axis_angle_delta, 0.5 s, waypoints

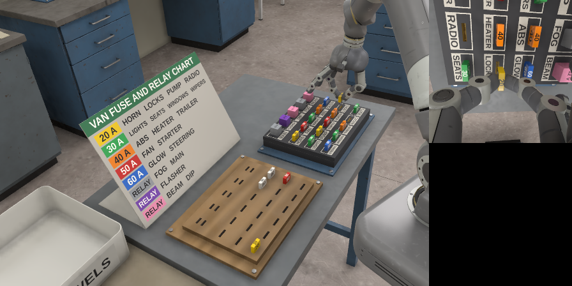R 596 -318 72, 9 4 -99, 94 33 10, 1, tips 0 -13 174, 30 100 175, 0 12 177, -30 95 176. Camera -207 689 799, 69 -43 -58, -58 -81 -9

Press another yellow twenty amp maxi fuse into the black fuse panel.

position: -0.1 0.0 -1.0; rotation: -0.74 -0.66 -0.10 0.5; gripper: 0.0; thumb: 0.0 3.1 -1.9; index: 0.0 0.0 0.0; middle: 0.0 -4.8 -3.4; ring: 0.0 0.0 0.0
